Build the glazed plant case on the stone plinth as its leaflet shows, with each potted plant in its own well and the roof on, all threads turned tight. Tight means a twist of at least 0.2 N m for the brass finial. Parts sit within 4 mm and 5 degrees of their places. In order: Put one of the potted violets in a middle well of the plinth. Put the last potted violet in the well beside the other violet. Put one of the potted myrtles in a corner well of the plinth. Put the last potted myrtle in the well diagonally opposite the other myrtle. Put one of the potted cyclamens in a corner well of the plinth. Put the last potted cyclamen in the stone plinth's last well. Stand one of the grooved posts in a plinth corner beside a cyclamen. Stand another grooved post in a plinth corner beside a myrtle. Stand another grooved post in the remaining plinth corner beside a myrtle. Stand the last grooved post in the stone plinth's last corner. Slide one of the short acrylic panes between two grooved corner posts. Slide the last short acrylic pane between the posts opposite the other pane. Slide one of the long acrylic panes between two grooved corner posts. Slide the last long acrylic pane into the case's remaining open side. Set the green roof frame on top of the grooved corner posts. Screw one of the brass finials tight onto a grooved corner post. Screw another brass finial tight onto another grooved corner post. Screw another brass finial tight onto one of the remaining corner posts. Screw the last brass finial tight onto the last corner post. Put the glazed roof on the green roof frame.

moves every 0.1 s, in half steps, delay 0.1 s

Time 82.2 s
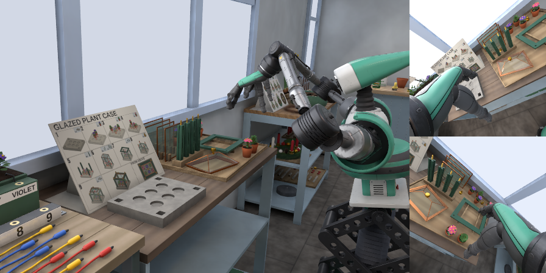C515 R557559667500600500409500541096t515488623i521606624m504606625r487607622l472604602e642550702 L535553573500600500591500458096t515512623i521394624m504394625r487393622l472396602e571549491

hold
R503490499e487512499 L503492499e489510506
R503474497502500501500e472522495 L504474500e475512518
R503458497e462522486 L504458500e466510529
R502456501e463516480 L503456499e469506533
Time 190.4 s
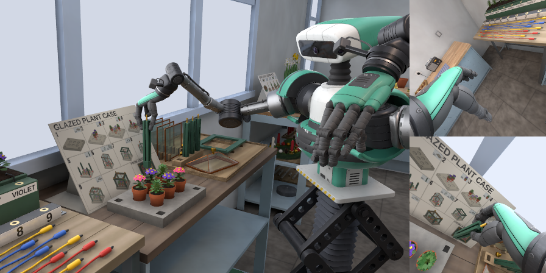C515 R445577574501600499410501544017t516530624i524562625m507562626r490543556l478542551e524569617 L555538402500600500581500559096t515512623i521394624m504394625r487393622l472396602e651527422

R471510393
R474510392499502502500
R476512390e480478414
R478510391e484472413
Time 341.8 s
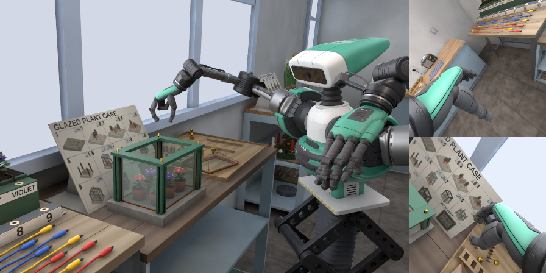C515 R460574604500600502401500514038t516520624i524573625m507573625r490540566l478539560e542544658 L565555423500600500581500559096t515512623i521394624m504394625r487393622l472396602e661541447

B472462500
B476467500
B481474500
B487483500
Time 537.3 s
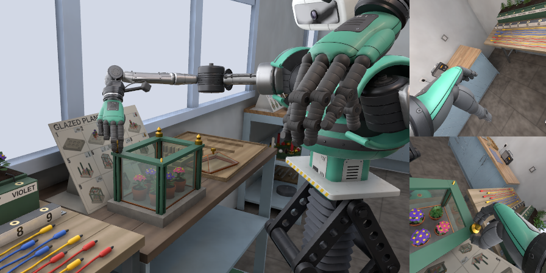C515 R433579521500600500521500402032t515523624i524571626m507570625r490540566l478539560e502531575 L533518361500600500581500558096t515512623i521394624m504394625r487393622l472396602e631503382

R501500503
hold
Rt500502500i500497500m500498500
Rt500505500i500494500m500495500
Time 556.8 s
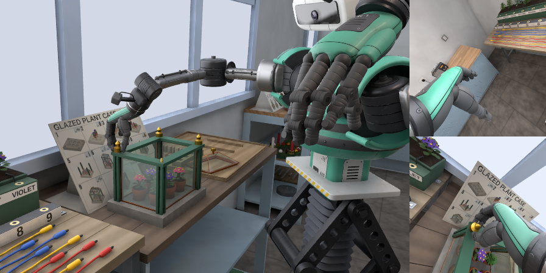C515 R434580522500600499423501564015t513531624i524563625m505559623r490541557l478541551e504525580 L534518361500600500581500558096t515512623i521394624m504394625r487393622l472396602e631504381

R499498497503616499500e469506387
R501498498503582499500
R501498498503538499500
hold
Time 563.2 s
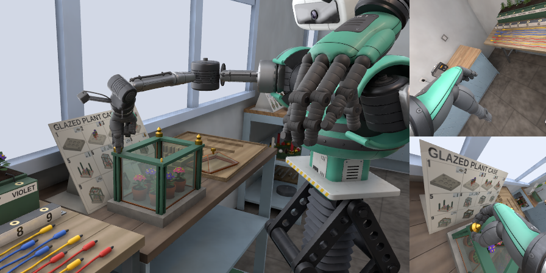C515 R434580521500600501477499597019t515529624i525564626m506563625r490543556l478542551e497526559 L534518361500600500581500558096t515512623i521394624m504394625r487393622l472396602e631503381

R500494500498428499500t500498500i500502500m500502500
R500496500498398499500t500498500i500502500m500503500e526484593
R499496502498380499500t500496500i499505500m500505500r500499502l500499501
R500498500501376498500t500496500i499504500m500505500r500498506l501498505
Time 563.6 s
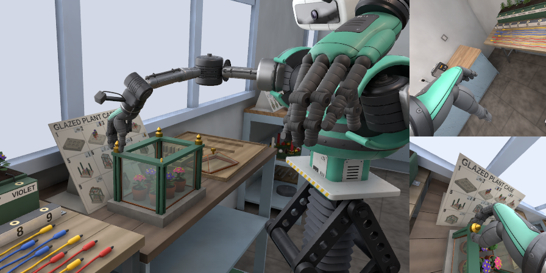C515 R434579521500600500431500572025t515527624i525567626m507566625r490543556l478542551e500523570 L534518361500600500581500558096t515512623i521394624m504394625r487393622l472396602e631503381

R500500500500376500500m500503500r500499504l500499504
R500500500498378499500r500497504l501498504
R499500502498384499500r500498504l501498503
R499498502498390499500l501499503
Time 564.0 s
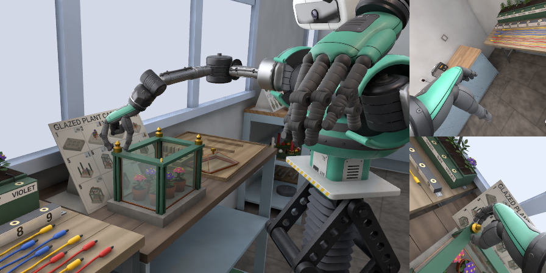C515 R434579521501600501400501495032t515524624i524570626m507570625r490540562l479539556e509523589 L534518361500600500581500558096t515512623i521394624m504394625r487393622l472396602e631503381

R499498502497398501500
R497498501497404501500r500500502l500500501
R497500501498408499500r500501502l500500501e494510493
R496500500499406497500
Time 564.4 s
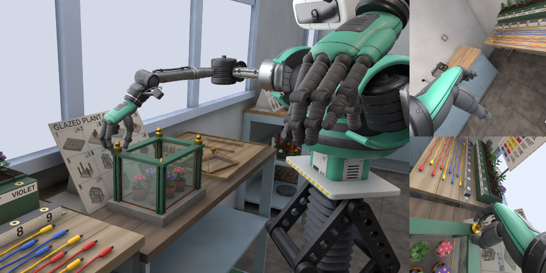C515 R434579521500600502427501432032t514524624i524570626m507570625r490539565l479539559e514525595 L534518361500600500581500558096t515512623i521394624m504394625r487393622l472396602e632503381

R498500499499404497500
R499502497497396497500
R498506499498386499500
R499506497498400499500
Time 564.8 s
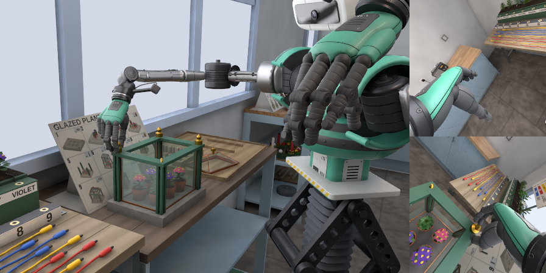C515 R433579521500600501486501401032t514524624i524570626m507570625r490540566l479539559e508529587 L534518361500600500581500558096t515512623i521394624m504394625r487393622l472396602e631503381

R502502496498442499500
R503500499
hold
hold
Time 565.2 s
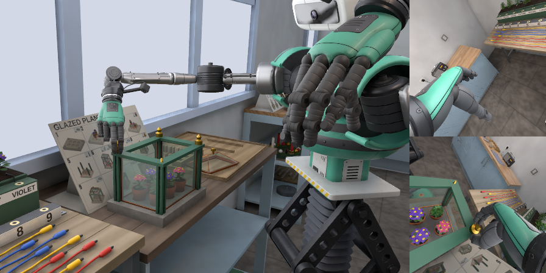C515 R433580521500600500522500402032t514524624i524570626m507570625r490540566l479539559e502530575 L533518361500600500581500558096t515512623i521394624m504394625r487393622l472396602e631503381

hold
hold
R498500499t501504500i500494499m500496500
R498500499501504498500
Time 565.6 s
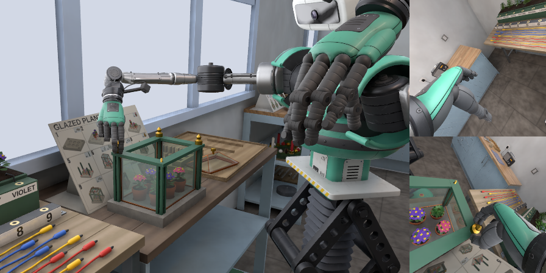C515 R433580521500600500521500402031t515524624i524570626m507570625r490540566l479539559e502530575 L534518361500600500581500558096t515512623i521394624m504394625r487393622l472396602e631503381

R500498500500512500500i500494500m500496501
R502498501500520500500t500499500i500496500m500496500
R501498503500534500500i500497500m500495500
R501500503500552500500t500504499m500498499
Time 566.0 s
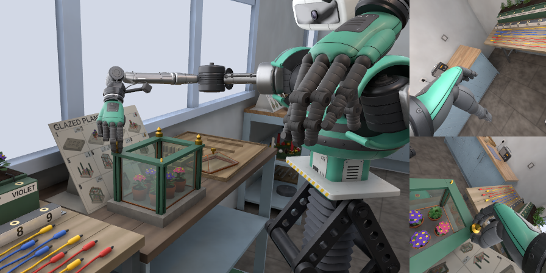C515 R433579521500600500512500401023t515526624i524563625m507564625r490540566l479539559e503531577 L534518361500600500581500558096t515512623i521394624m504394625r487393622l472396602e631503381

R501500503502580501500t501512497i499496498m499497498r500500497l500501498e537490572
R502500501502598501500t501516496i499494498m499495497l501500497
R502498501499604502500t502516496i499493498m500493497r500500497l501501497
R502498501498600504500t502516496i498492498m500492497r500500497l501501498e530474543
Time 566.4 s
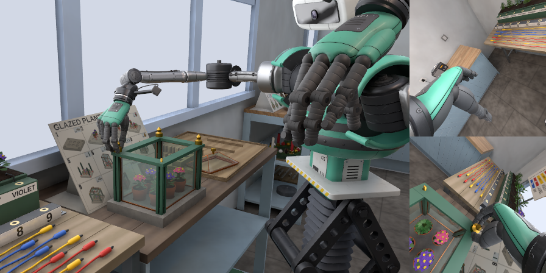C515 R433580521501600502457502410018t514530623i524562625m506563624r490540564l479539557e509529589 L534518361500600500581500558096t515512623i521394624m504394625r487393622l472396602e631503381

R501498498499596502500r500500497l500500498
R501498498499594502500i498492497r500500497l500500498
R500498500499596502500r500500497l500500498
R500498500502604501500
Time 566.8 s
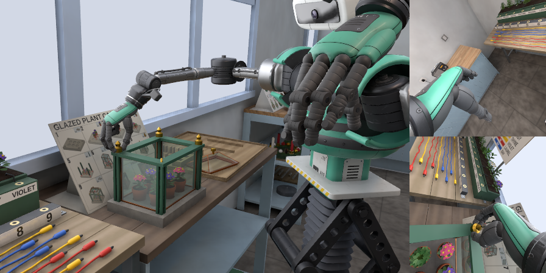C515 R434580521500600501411501455017t514530624i523562625m506563624r490540560l479540554e513525595 L534518361500600500581500558096t515512623i521394624m504394625r487393622l472396602e631503381

R500498500502612501500r500501497l500501498
R500498500502618501500
R500498500502620501500
R500498500502622501500t503515495r499501499l500501499e452500406
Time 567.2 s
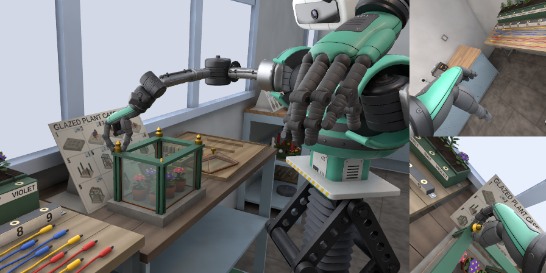C515 R434580521500600500404501529017t514530624i523562625m506563624r490541557l479541552e508525587 L534518361500600500581500558096t515512623i521394624m504394625r487393622l472396602e631503381

R500498500502620501500
R502498501503620499500
R504498500503616499500r500502499e469508387
R504498500503580497500
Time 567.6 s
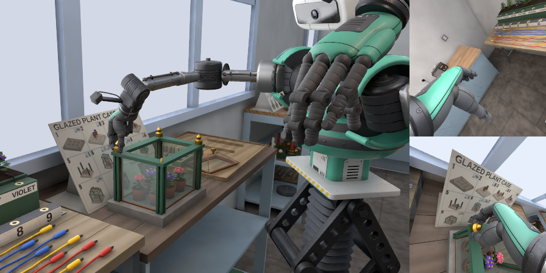C515 R433580521500600499456500590017t513530623i524562625m506563624r490542556l478542551e499526568 L534518361500600500581500558096t515512623i521394624m504394625r487393622l472396602e631503381

hold
R504498502501508498500
hold
R504498502500500500500
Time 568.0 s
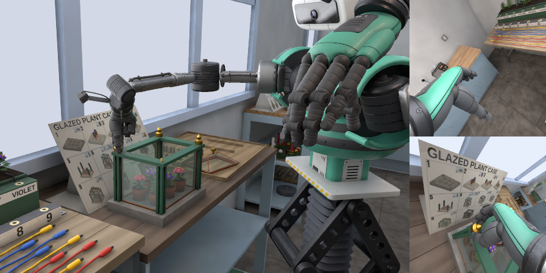C515 R433580521501600501480499598017t513531623i524562625m506563624r490543556l478542551e497527558 L533518361500600500581500558096t515512623i521394624m504394625r487393622l472396602e631503381

hold
Rt505515496
Rt503508498i499495499m500495499
R502496501500498500500t500501500i500499500m500499500e498488499
R502496501500490500500t500499500i500501500m500501500e501480509
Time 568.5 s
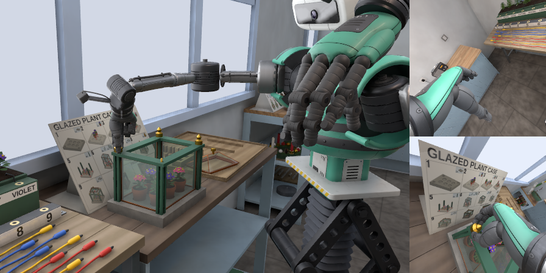C515 R433580521500600501480499598017t514530623i524562625m506563625r490543556l478542551e497527558 L533518361500600500581500558096t515512623i521394624m504394625r487393622l472396602e631503381

R500494500498476499500t500499500i500501500m500502500e502476520
R500494500498454499500t500499500i500502500m500502500
R500494500500424500500t500498500i500502500m500503500
R500498500500402500500t500497499i499504499m500503499
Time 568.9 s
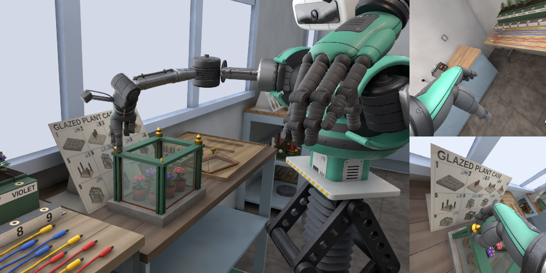C515 R433579521500600500464500593022t513528624i524564625m506566625r490543556l478542551e498523563 L534518361500600500581500558096t515512623i521394624m504394625r487393622l472396602e631503381

R499498502501394498500i500503499
R501498503499394497500t501498500i500503500m500502500r500498504l500499503
R502500501498394499500t501498501i500502501r500499503
R500500500498394499500i500502501m500501501r500498506l501498506
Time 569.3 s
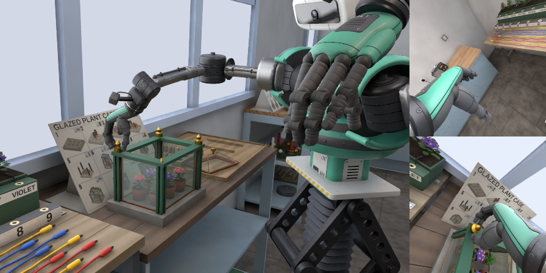C515 R433579521501600501412500548028t513525623i524568624m506569624r490543557l478541552e504522580 L534518361500600500581500558096t515512623i521394624m504394625r487393622l472396602e631503381

R500500500498392499500t501499501m500501501r500499504e542504565
R499498502498394499500r500500504l500500503
R499500502497398501500r500500502l500500502
R497500501497412501500r500500502
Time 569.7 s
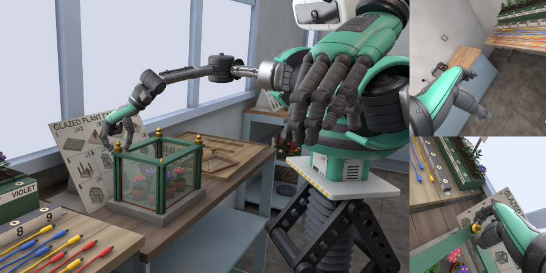C515 R434579521501600502403502477032t515523624i524570625m506570625r490541563l479539557e512523593 L534518361500600500581500558096t515512623i521394624m504394625r487393622l472396602e631504381

R497502501497448501500
R497504501498480499500r500500501l501500501
Rr500499501
hold
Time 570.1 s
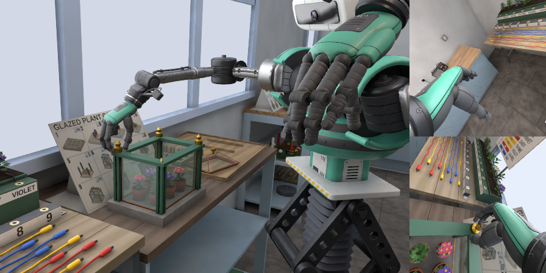C515 R433579521500600501420501440032t515523624i524570625m506570626r490541565l479539559e514525595 L534518361500600500581500558096t515512623i521394624m504394625r487393622l472396602e631504381

Rr500499501
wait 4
R502498501
hold
hold
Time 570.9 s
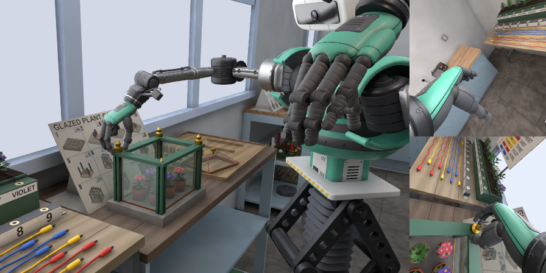C515 R433579521500600501420501440032t515523624i524570625m506570626r490540566l479539559e514525595 L534518361500600500581500558096t515512623i521394624m504394625r487393622l472396602e631504381

hold
Rt500504500i500496500m500496500
Rt500510500i500490500m500490500
Rt500510500i500490500
Rt501510498i499496499m500495498r500501499l500500499
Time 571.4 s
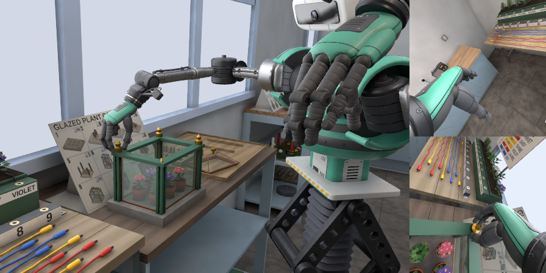C515 R434579521500600501420501440020t515528625i524564626m506564626r490540566l479539559e514525595 L534518361500600500581500558096t515512623i521394624m504394625r487393622l472396602e631504381

Rt502521492i498492496m500492495r500500497l500500497
Rt504532486i497486494m499487493
Rt504531486m499486493r500500497l501500497
Rt504531486i497484494m499485493r500500497
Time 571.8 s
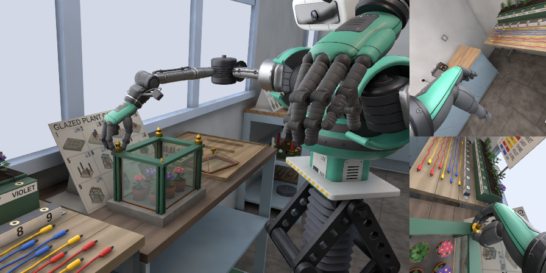C515 R434580522500600501420501440017t514531624i524563625m506563625r490540563l479539557e514525595 L534518361500600500581500558096t515512623i521394624m504394625r487393622l472396602e631504381

Rt505531487i497483494r500500497l501501498
Rr500500497l500500498
hold
Rr500501497l500500498
R500498500500510500500e500490500
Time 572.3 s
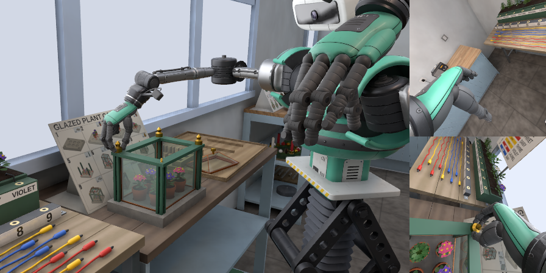C515 R434580521500600501420501440016t514531624i523563625m505562624r490540559l479540554e514525595 L534518361500600500581500558096t515512623i521394624m504394625r487393622l472396602e631504381

R500498500499524502500
R500498500499534502500t505531487i498484494m501486494r499501499l500501499
R500498500500538500500t504523492i499488496m501490496
R500498500500538500500t504522492r500501499l500501499
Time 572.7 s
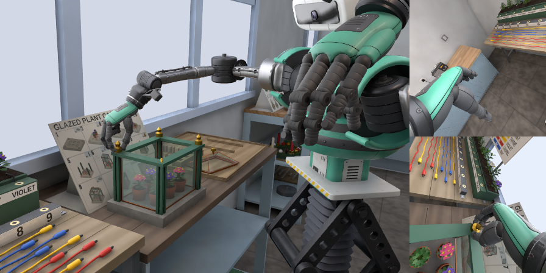C515 R434580522500600500413500451016t513531624i523563625m505563625r490541557l479540552e514523595 L534518361500600500581500558096t515512623i521394624m504394625r487393622l472396602e631503381

R500498500500538500500t505522492r500501499l500501499
R500498500500538500500t505523491m499488495
R500498500500538500500t506527489i497487495m499486494r500501499
R500498500500538500500t506530488i497486495m499485493
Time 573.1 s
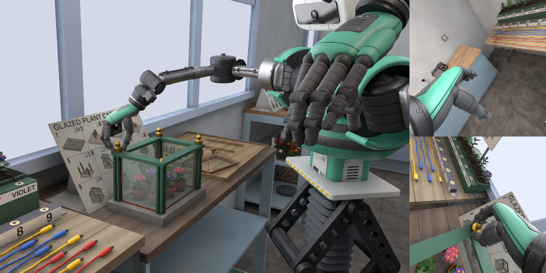C515 R434580521500600500403500475017t513531624i524562625m506564625r490542556l478542551e512523594 L534518361500600500581500558096t515512623i521394624m504394625r487393622l472396602e631503381

R499498502502538501500t507532486i497485494m499484492
R499498502502538501500e485492479
R501498503500538500500i498486495
R500498504500538500500
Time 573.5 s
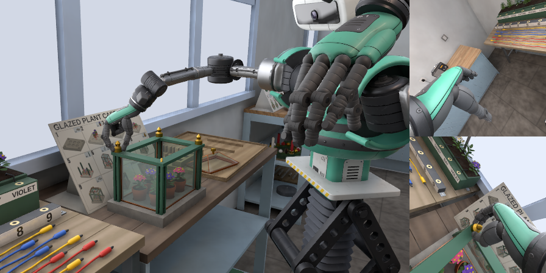C515 R434580521500600500400500501016t513532624i523561624m505564625r490543556l478542551e510523590 L534518361500600500581500558096t515512623i521394624m504394625r487393622l472396602e631503381

R500498504500538500500
R499498502501532498500
R499498502501522498500
R499498502501516498500t510530487m501484493
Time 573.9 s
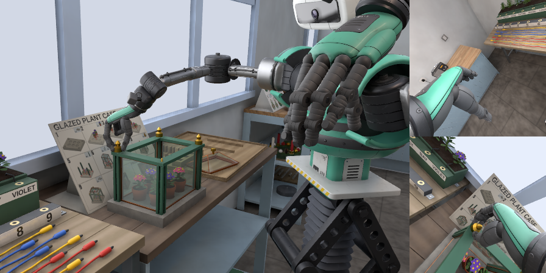C515 R434580521500600500403500526014t511533623i525561625m505563625r490543556l478542551e507523586 L534518361500600500581500558096t515512623i521394624m504394625r487393622l472396602e632503382

R501498503500514500500
R501498503500514500500
R501498503500512500500
R499498502501512498500t512531487
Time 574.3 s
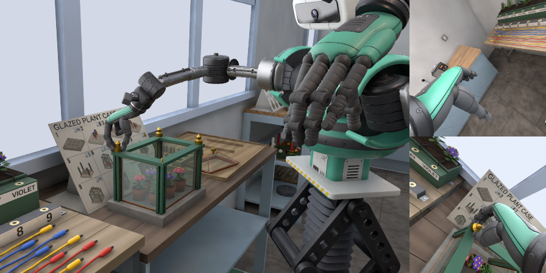C515 R434580521500600500406500535015t511532623i525561625m506563625r490543556l478542551e506523584 L534518361500600500581500558096t515512623i521394624m504394625r487393622l472396602e632503382

R499498502501512498500
R501498503500514500500
R501498503500514500500t512531486i496485494e494492489
R499498502500514500500
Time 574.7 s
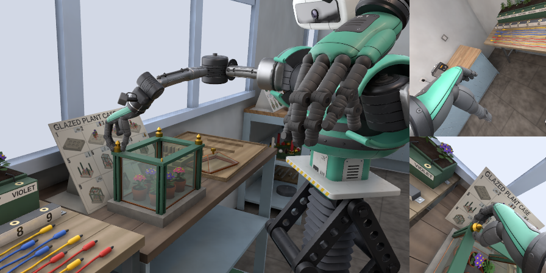C515 R434580521500600500410500543015t512532624i525561625m506563625r490543556l478542551e505523582 L534518361500600500581500558096t515512623i521394624m504394625r487393622l472396602e632503381

R499498502500514500500
R500500500500500500500
Rt513531486i495485494m499483492
hold
